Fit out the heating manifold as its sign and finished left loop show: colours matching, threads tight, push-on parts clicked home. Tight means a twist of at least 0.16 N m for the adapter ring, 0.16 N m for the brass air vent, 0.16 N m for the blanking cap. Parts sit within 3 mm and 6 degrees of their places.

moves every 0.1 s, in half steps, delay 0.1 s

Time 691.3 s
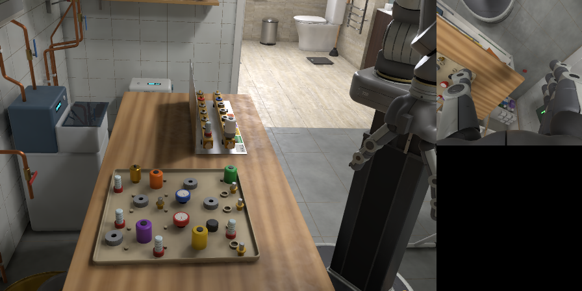C528 R591602415500600500563500422152t500408676i530590678m500590678r470590678e611474491

B500500427
B500500428
B500500432
B500500438
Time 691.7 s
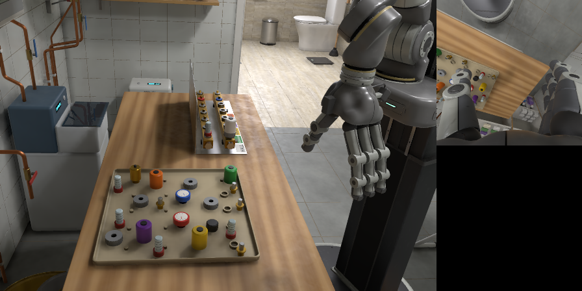C528 R565602430500600500544500410152t500408676i530590678m500590678r470590678e601474500

B500500445
B500500457
B500500470
R504500499 B500500484
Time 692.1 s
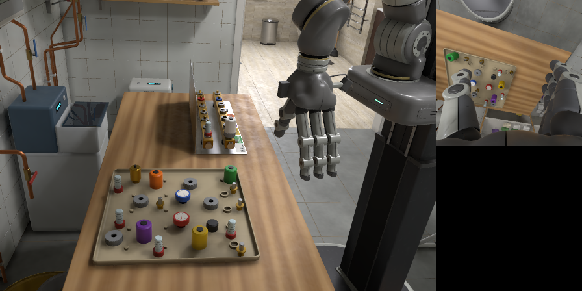C528 R549602444500600500530500405152t500408676i530590678m500590678r470590678e595474508

R503500497
hold
hold
hold
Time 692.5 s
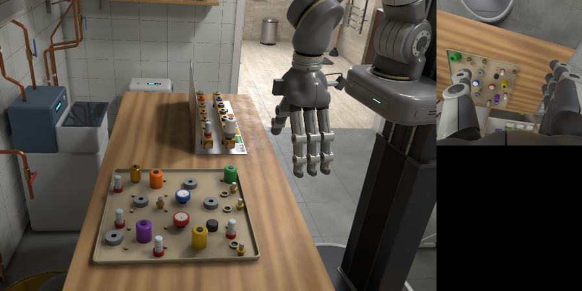C528 R548602445500600500528500404152t500408676i530590678m500590678r470590678e594474509

hold
Ri500506497r500506497
Ri500517492r500517492
Ri500524487r500524487
Ri500526483r500526483
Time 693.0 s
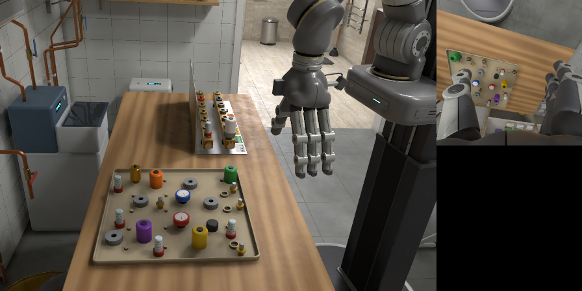C528 R548602445500600500528500404152t500408676i530601673m500590678r470601673e594474509

Ri500519486r500519486
hold
hold
hold
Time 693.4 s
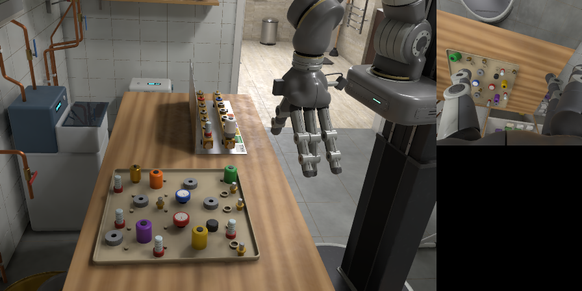C528 R548602445500600500528500404152t500407676i530625657m500590678r470625657e594474509

R496506499500498500500t500504500m500496500
R493510496500496500500t500512500m500488500
R492512494500496500500
R492512494500496500500t500510499m500490499
R493512496498496501500t500508499m500490499
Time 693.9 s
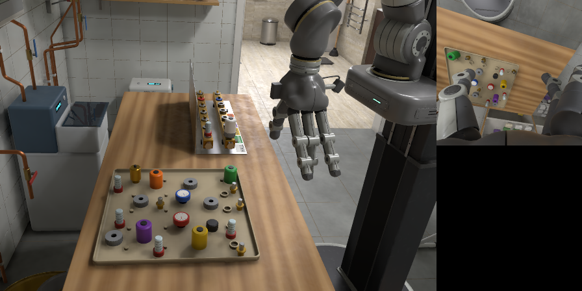C528 R546604444500600500531500405139t500417677i530625657m500579679r470625657e593475508

R491512497498496501500t500507500m500489500
R490514495500494500500t500507500m500488500
R489518491500494500500t500507500m500487500
R488520489500494500500t500507500m500488500
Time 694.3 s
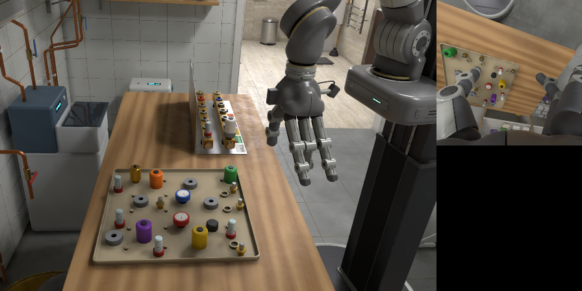C528 R544607443500600500534499406118t500426676i530625657m500567678r470625657e590477507

R487520491498492501500t500508500m500488500
R487520491498492501500t500508499m500488500
R487522491500494500500t500509499m500488500
R486520489500494500500t500510500m500488500
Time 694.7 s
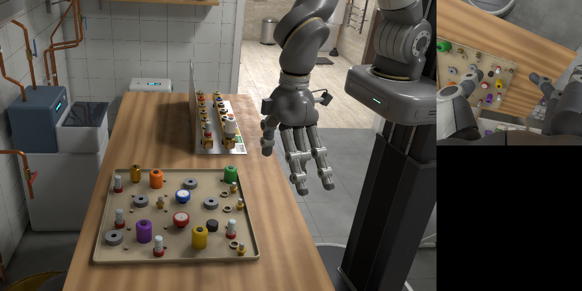C528 R542612441500600499539499408094t500434676i530625657m500551678r470625657e586480505

R487522491498492499500t500510500m500488500
R487522491498492501500t500510500m500488500
R485522492498492501500t500510500m500488500
R484522490500492500500t500512500m500494500
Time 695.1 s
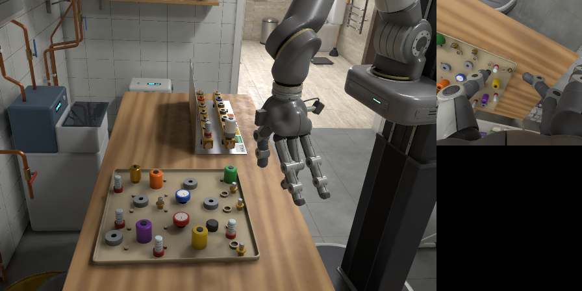C528 R539617439501600499544498410069t500445676i530625657m500537678r470625657e581484502

R487524491500492500500t500512500m500495500
R487522491498492501500t500512500m500496500
R487522491498492501500t500512500
R485522492500492500500t500512500
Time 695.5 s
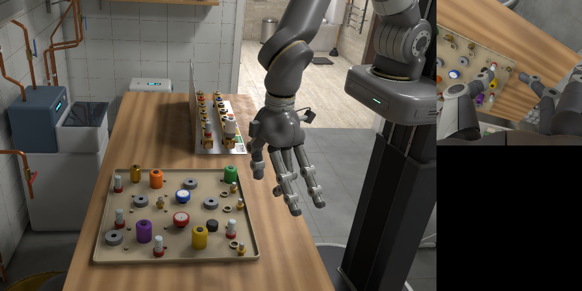C528 R536622437501600498550498413048t500458676i530625657m500529678r470625657e577488500

R484524490500492500500t500504499m500493498
R487524491498492501500t500514496i500497503m500476492r500497503
R489524491498492501500t500502500i500499500m500498500r500499500
R487524491499492498500t500512497i500498502m500490496r500498502
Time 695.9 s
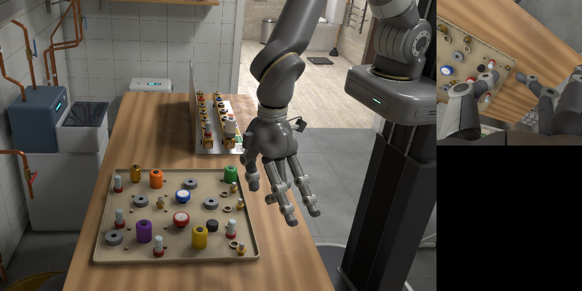C528 R532627435501600498555498416027t500469675i530624657m500519676r470624657e573493498

R487524491499494498500t500499502i500502498m500514504r500502498
R487524491498494501500
R488524493498492501500
R488524493498492501500i500503497r500503497
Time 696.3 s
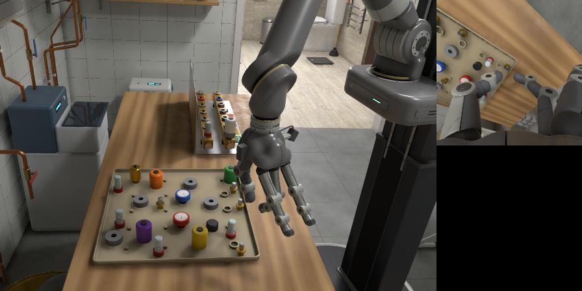C528 R530632433502600497559497420026t500473675i530623659m500523677r470623659e569497496

R488524493500492500500
R489526493500492500500t500499500
R489524493498492501500
R490524495498492501500
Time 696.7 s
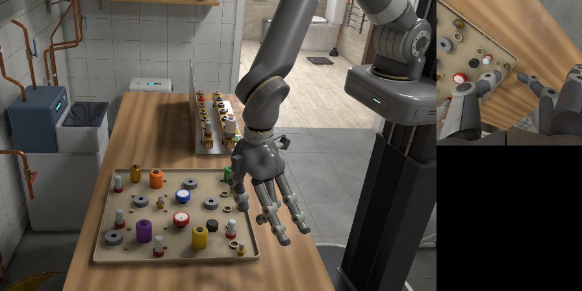C528 R527638431503600497564496424032t500472676i530622659m500527678r470622659e565503495

R490522495500494500500
R493522496500494500500
R494520495498494501500
R495520497498494501500
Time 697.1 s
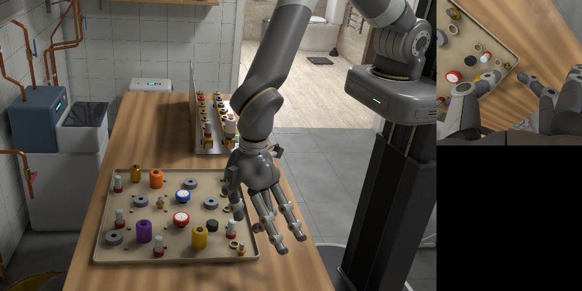C528 R525643430503600497568496427033t500471676i530622659m500527678r470622659e562507493

R495520497500494500500
R495520497500494500500
R495518497
R496514499500496500500
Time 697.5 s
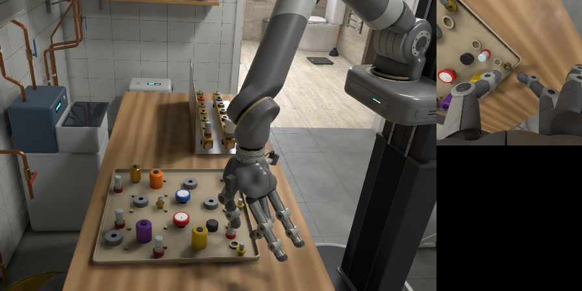C528 R524648429504600497572495430033t500471676i530622659m500527678r470622659e560511492

R498510501
R500510500500496500500
R500510500
R500510500498498501500
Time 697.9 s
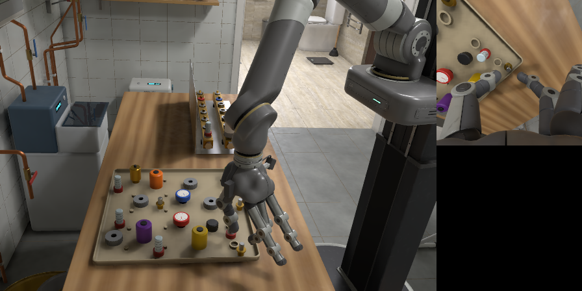C528 R524650429504600497574495432033t500471676i530622659m500527678r470622659e559513491

R500510500498498501500
hold
R500502500
hold
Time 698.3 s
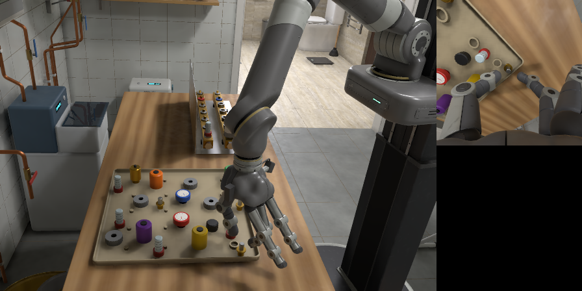C528 R524652429504600496574495433033t500471676i530622659m500527678r470622659e558514491

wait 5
R501510502t500505500i500502498m500495500r500502498
R501522502
R501526502t500505500m500495500
R500524500t500505500i500503497m500495500r500503497
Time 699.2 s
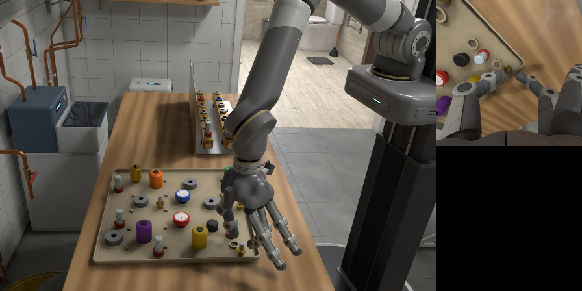C528 R524655429504600496574495433027t500474676i530622660m500524678r470622660e558516491

R500518500t500505500m500495500
R500512500t500505500m500495500
Rt500505500m500495500
Rt500505500m500495500
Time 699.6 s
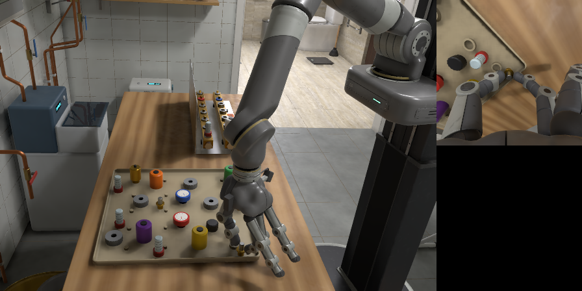C528 R524659429504600497574495433015t500479676i530621661m500518678r470621661e557519490

Rt500505500m500495500
Rt500501500m500499500
Rt500503498i500503497m500494497r500503497
Rt500507497i500499500m500488495r500499500
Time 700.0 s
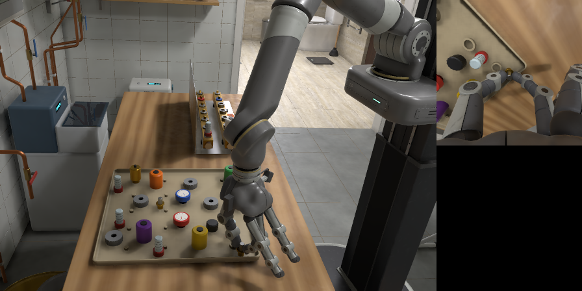C528 R524659429504600496574495433009t500483676i530621661m500515679r470621661e557519490

Rt500509496i500495504m500485494r500495504
Ri500494505m500486494r500494505
R500496500t500510496i500495504r500495504
R500488500i500496503r500496503
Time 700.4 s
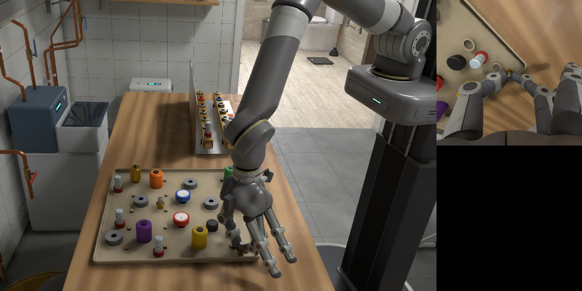C528 R524659429504600496574495433007t500483675i530613667m500513678r470613667e557519490

R501476502
R500456508
R499438519
R498434551501498498500i500498501r500498501
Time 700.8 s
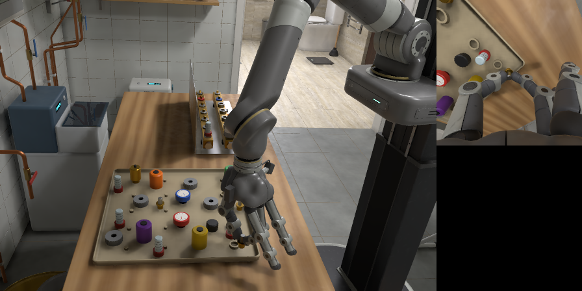C528 R524652430503600496574495433007t500484675i530610669m500513678r470610669e558515492

R497442580
R496456599
R498466605500498500500i500497502r500497502
R499474607i500496502r500496502
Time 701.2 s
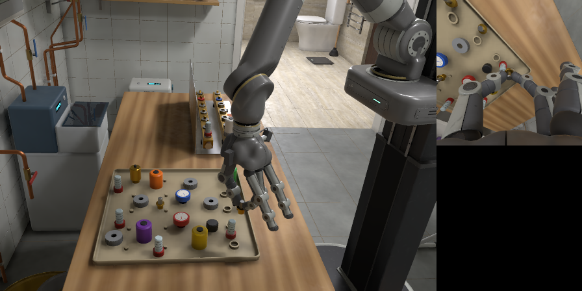C528 R523640448504600496575495434007t500484675i530607670m500513678r470607670e561502504

R499478607
R497482609
R495484610i500496502r500496502
R495484610
